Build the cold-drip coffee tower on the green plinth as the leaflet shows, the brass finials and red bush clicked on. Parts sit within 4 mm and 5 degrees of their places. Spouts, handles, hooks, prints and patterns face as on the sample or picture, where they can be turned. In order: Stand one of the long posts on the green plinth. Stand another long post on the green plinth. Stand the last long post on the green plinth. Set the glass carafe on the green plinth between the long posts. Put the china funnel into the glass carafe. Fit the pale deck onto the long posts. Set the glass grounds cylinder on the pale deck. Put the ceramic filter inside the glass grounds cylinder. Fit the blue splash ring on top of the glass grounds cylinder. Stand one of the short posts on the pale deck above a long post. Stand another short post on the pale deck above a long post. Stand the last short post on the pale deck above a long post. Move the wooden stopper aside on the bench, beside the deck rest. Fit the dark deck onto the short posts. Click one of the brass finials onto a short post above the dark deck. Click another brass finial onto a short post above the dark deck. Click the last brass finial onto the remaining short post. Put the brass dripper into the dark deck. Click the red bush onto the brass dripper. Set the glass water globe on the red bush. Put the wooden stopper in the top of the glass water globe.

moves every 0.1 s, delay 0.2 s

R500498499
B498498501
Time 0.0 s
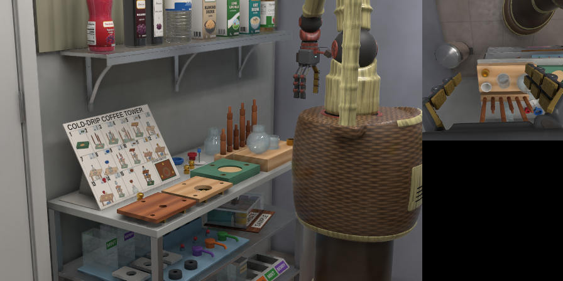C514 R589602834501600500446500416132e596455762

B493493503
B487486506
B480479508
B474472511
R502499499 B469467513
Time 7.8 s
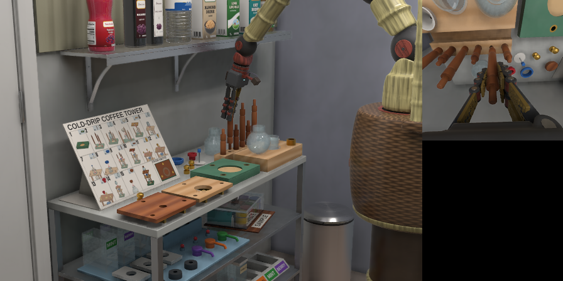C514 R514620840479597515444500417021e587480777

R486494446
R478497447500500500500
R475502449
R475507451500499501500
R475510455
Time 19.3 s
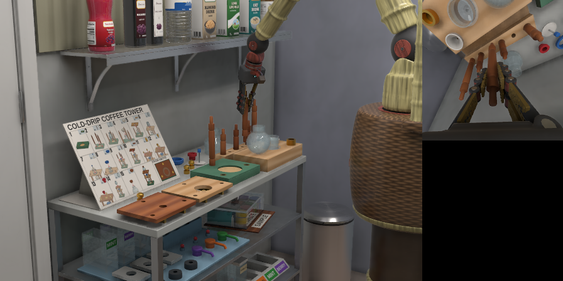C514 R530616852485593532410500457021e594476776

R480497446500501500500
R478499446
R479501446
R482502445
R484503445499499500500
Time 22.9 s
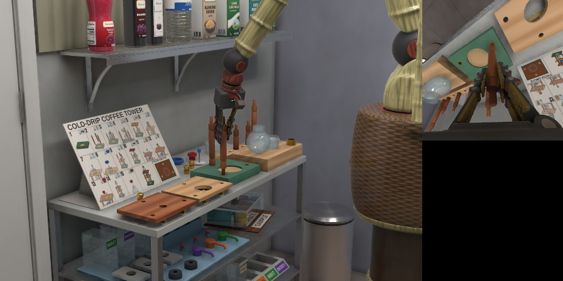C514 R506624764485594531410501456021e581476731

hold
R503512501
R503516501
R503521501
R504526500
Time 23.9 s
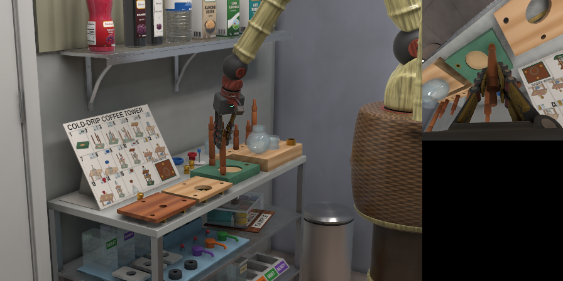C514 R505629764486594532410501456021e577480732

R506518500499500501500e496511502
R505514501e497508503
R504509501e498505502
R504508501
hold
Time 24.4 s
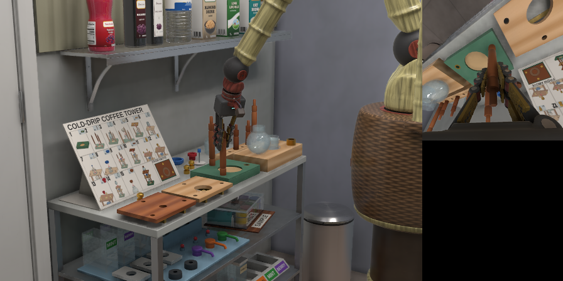C514 R505630763485593532410500456021e577481732

hold
R504504500499500500518
R504500500
R504499500
hold
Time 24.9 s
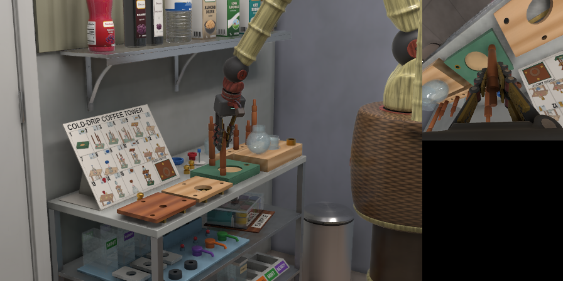C514 R505630764485594532410500456021e578480732

hold
hold
hold
hold
hold
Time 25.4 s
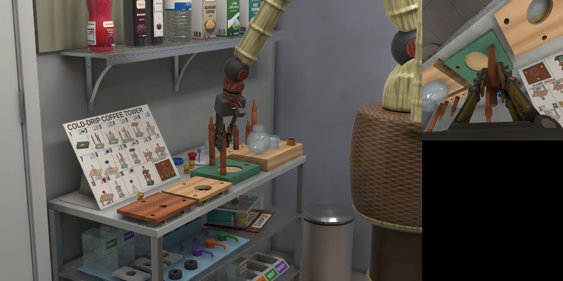C514 R506630764484594531410500456025e579480732

hold
hold
R502492499
R504483496
R505469491
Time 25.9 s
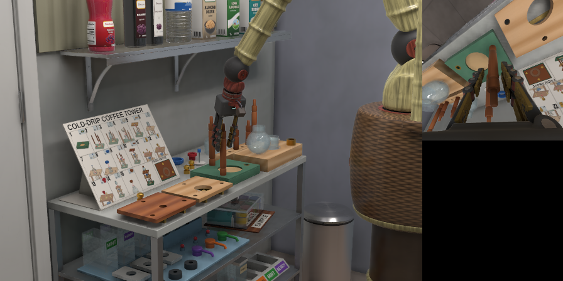C514 R506630764485594531410500456039e579479732

R507458487
R505448486
R503444487
R498441490
R493442494500499499500
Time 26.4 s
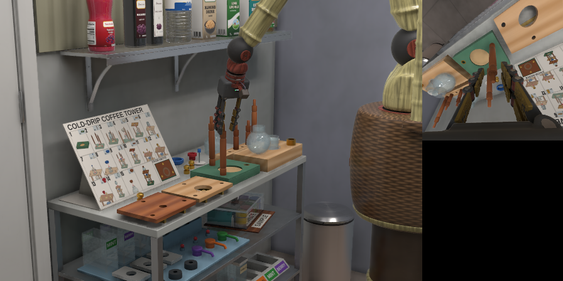C514 R508611758484594531410500455039e587469728

R487448504
R484457516501498500500
R487469533
R495479545
R507487553501499501500
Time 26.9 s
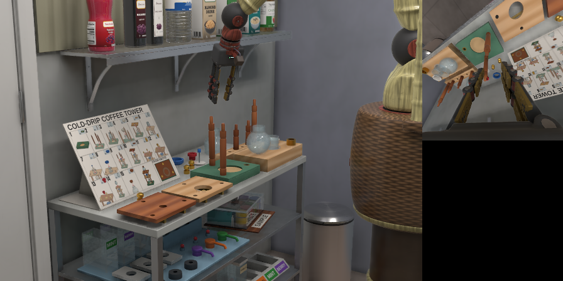C514 R502586760484593532412500453039e597457727

R517493554
R524497554
R526500553
R526503552
R527506552501500500500
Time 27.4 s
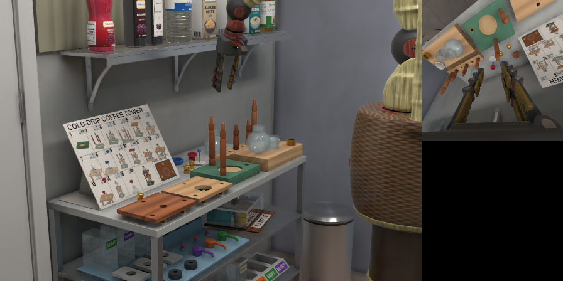C514 R508582787482593532412500452039e601455736

R526508552
R525510553
R523512553
R521515553501501500500
R520518552
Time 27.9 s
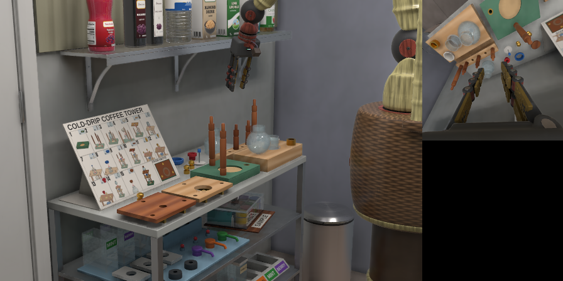C514 R520587813482593532412500452039e604456747

R519519552500501500500
R520520551500501500500
R520520551
R520522549500501500500
R519522549
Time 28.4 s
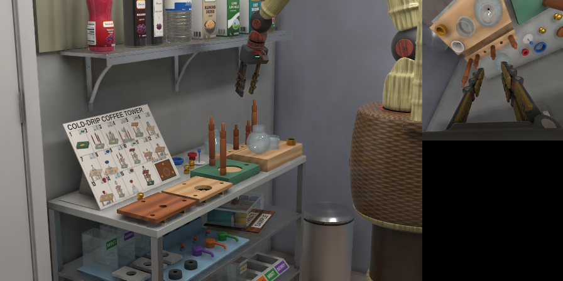C514 R530597840483593532412500453039e602463762

R518523549500501500500
R518523549
R516523546501501499500
R513520541501501499500
R508515530
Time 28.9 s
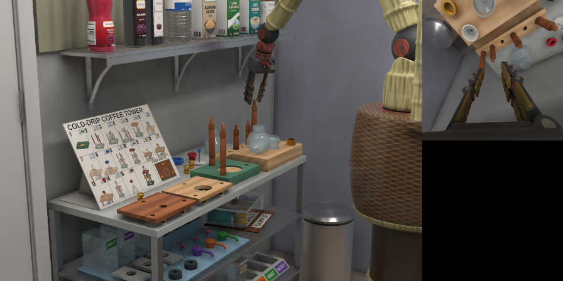C514 R540610866484594530411499454039e601474780

R504508519
R501502507
hold
R501498498
hold
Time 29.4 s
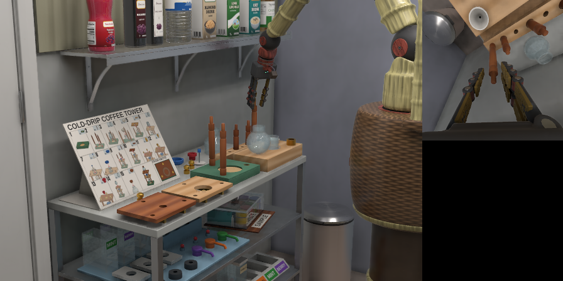C514 R543616878485594531411500455039e601483790

hold
hold
R500498498
R499498497
hold
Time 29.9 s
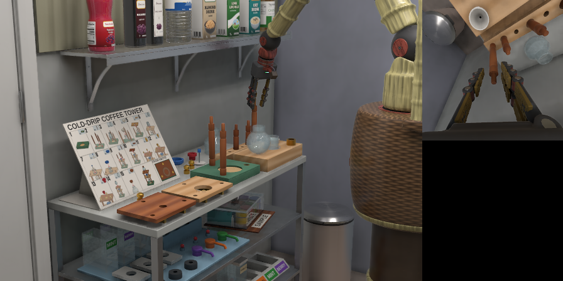C514 R543616878485594531411501455039e601483790

hold
hold
R500505501
R498512504500501500500
R497522506
R495526509
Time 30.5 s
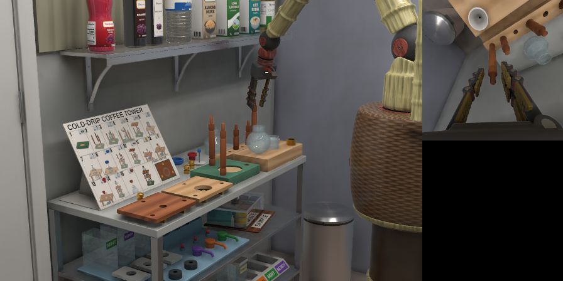C514 R543616878485594531411501455039e601483790

R497525507
R497517505500500501474
R499507502
R501502500
R501499499
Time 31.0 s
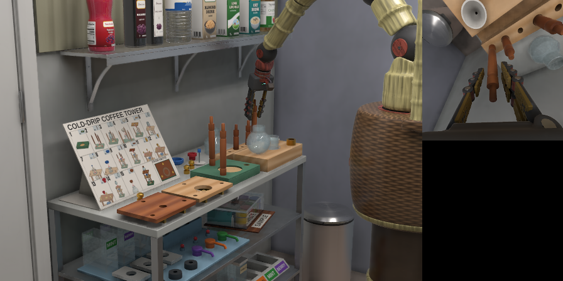C514 R540629882485594531410500456039e597493795

hold
hold
hold
hold
hold
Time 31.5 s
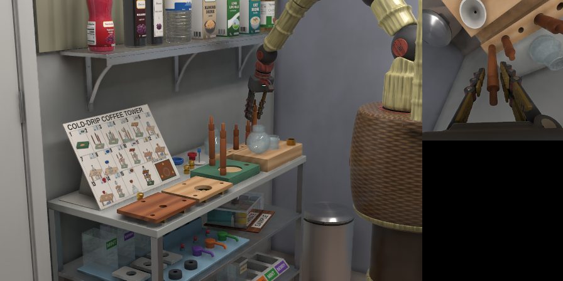C514 R540630882485594531410500456031e597494796

hold
hold
hold
R501497498
R501497498501500500490
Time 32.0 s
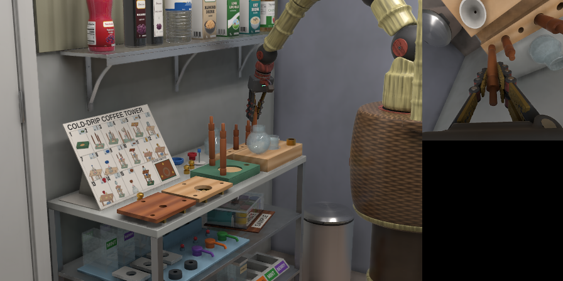C514 R540630882485594531410500456021e597494796

hold
hold
hold
hold
hold
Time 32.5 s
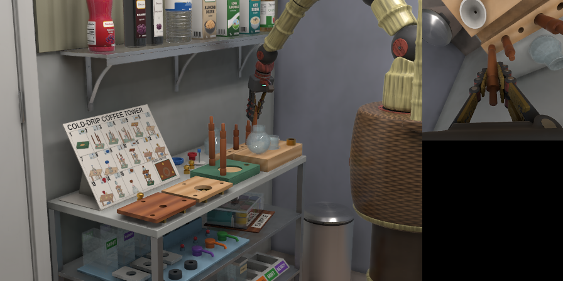C514 R541630882485594531410500456020e597494795

hold
R500491499
R500483498
R501474498
R503470494
R506472482499501500500
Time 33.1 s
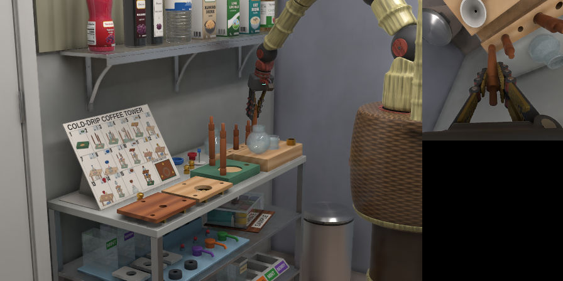C514 R540627882485594532410500456020e598492795

R509477467499503500500
R506484453500504499500
R499487445500504499500
R488492443500504499500
R478494446500504500500
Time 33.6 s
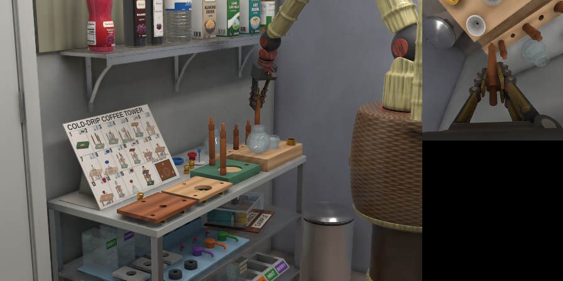C514 R543615871485594532409500459020e601479785

R472495448500503500500
R470495449500503500500
R471495449500503501500
R474496447500503501500
R480499445500503501500
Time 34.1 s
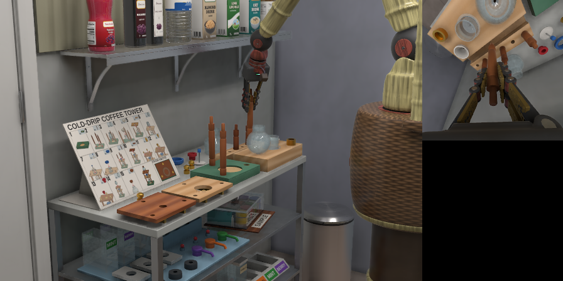C514 R532613844488593534406501465020e596473769

R487503443499502500500
R496508443499502500500
R504512445499502500500
R511515448498502500500
R514515454
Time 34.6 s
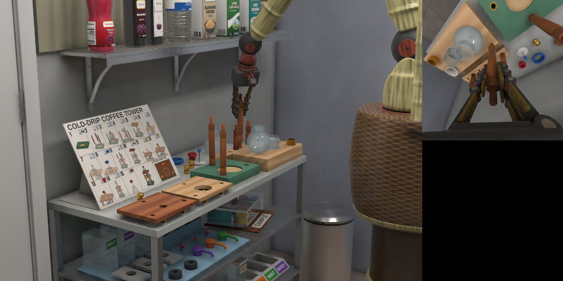C514 R522614816489593535405500469020e593472755

R512511467498501500500
R509507480499501500500
R504502492
R502500498
hold
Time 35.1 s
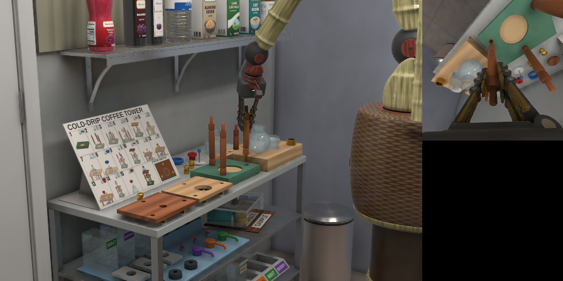C514 R527621795490594534404500472020e594472745

hold
R502498500
hold
R502499501
R503499502
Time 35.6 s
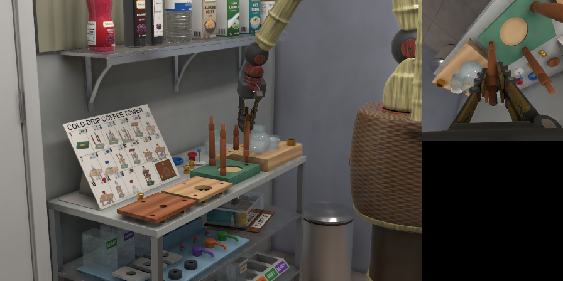C514 R527621795490594533404500472020e594472745

hold
hold
hold
R501500500
R500502501499500500500
R501505501
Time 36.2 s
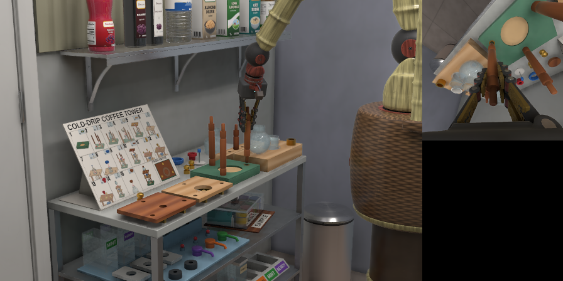C514 R528621795490594533404500472020e594472745

R501506501
R501507501
R501507500
R502508500
R502508500
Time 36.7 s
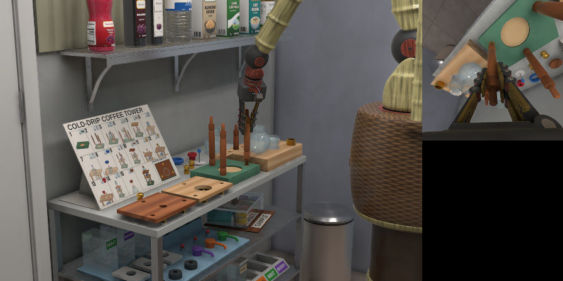C514 R528624795490594532404500472020e592474746

hold
hold
R502513500
R503519500
R503525500
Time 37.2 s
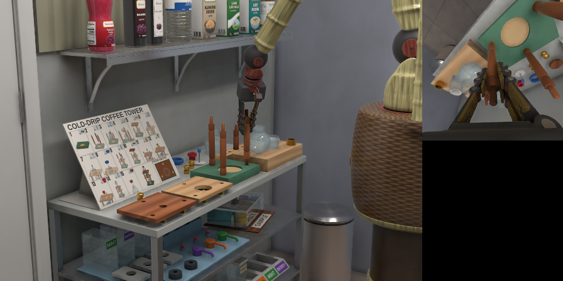C514 R527624795491594533404500472020e591475747

R504530500
R504531500
R505528499
R505523499
R505517500
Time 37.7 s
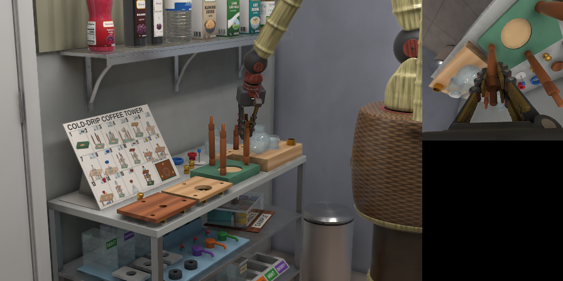C514 R527629795491594533404501472020e589478747

R504512500
R504508500
R504507500
hold
hold
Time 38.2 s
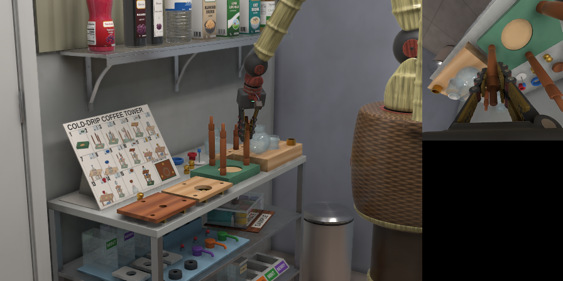C514 R527630795490594533404500472020e589479747

R504503500500500501519
R503500500
R503499500
hold
hold
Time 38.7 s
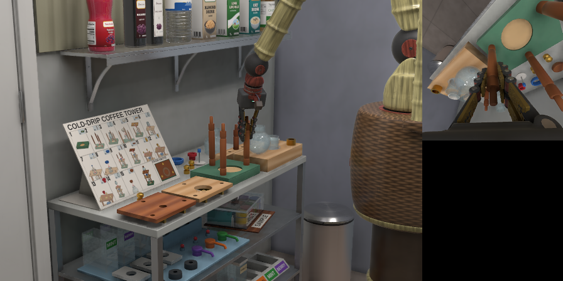C514 R527630795490594533404500472021e590479747

hold
hold
hold
hold
hold
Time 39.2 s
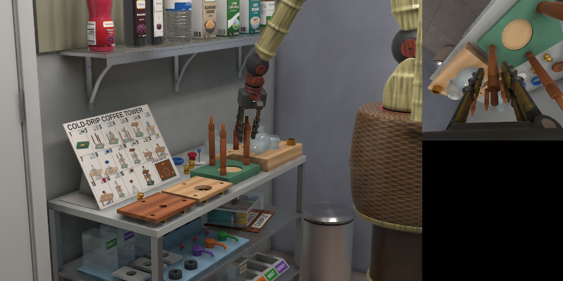C514 R528630795490594533404499472039e591479747

hold
hold
R501499501
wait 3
R502493498
R502487497
R499484502
R495487512
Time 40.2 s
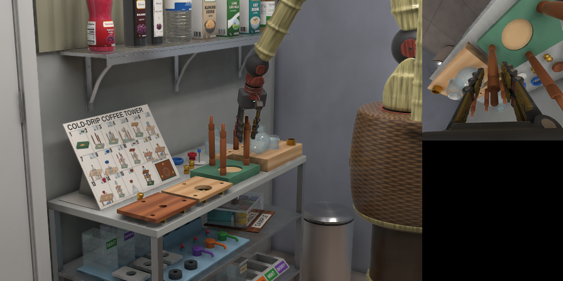C514 R528630795490594533404499472039e591478747

R488492527501499500500
R482498540502498501524
R478502548503496501500
R476504550504495502500
R475507550505495502500
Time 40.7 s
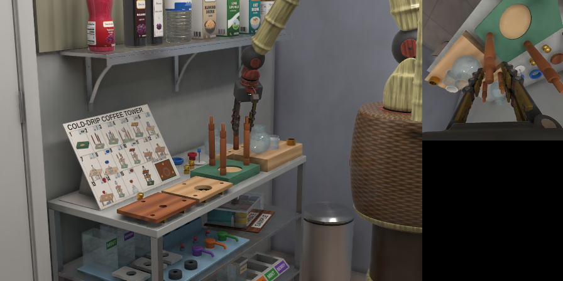C514 R523625804489593534405500470039e590477751

R475510550506495502500
R476510550506495502500
R478509551505496502500
R479505552505496503500
R482503553505496503500
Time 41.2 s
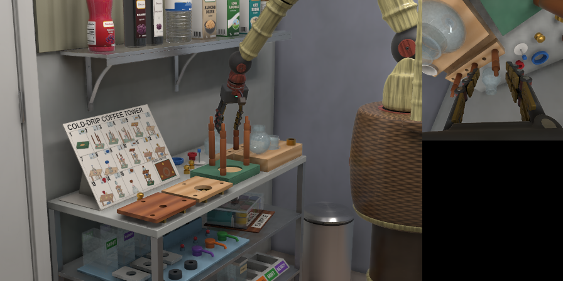C514 R510630830484590540407500462064e582489764

R487501551504496503500
R492499547503497502500
R497499535503498501500
R499498522502498501500
R501498509
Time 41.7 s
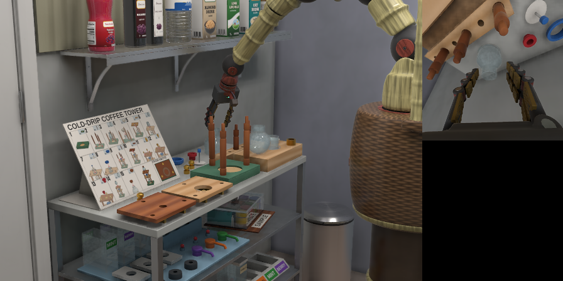C514 R502633856479588544410500457063e578500777

hold
hold
hold
hold
R499498498
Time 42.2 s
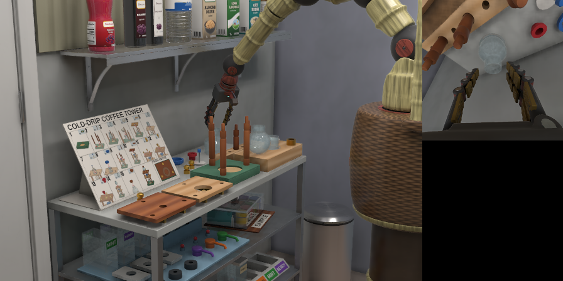C514 R502633862478587544410500455063e579502780

hold
R500497498
hold
hold
hold
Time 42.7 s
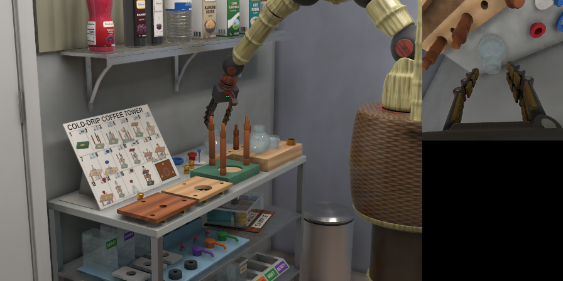C514 R501633861478587545410500455063e578502780

R500502501
R499507504
R498514507
R497518509
R497516508
R498509506501500501477
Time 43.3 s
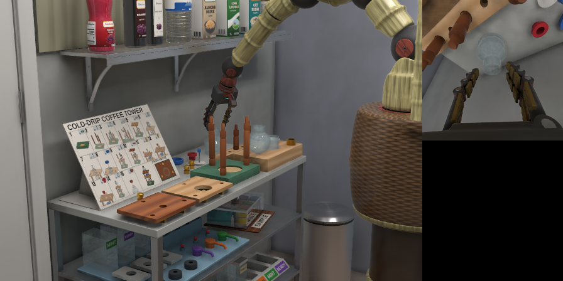C514 R501636863478587545410500455063e577505781

R499503502
R501500500
R501499499
hold
hold
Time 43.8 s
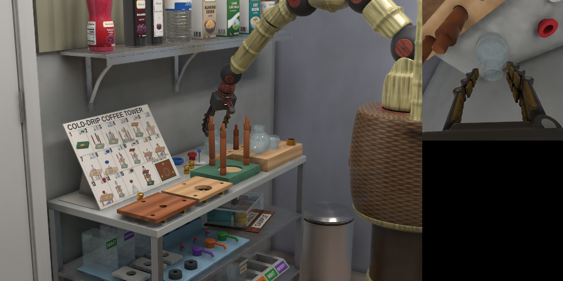C514 R499641866477586545410500455062e576511783

hold
hold
hold
R501498499500500500494
R501497499
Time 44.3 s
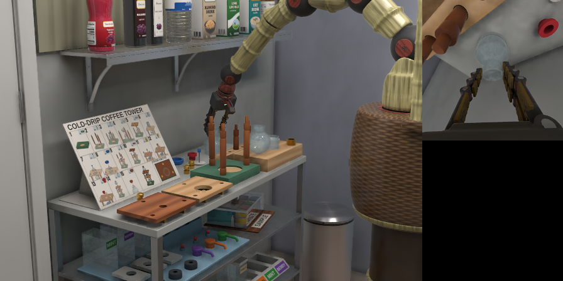C514 R499641866477586545410500455045e576511783

R501491498
R500483497
R498468491502499500500
R498458482503498501500
R496452471504497502500
R496453463504496502500
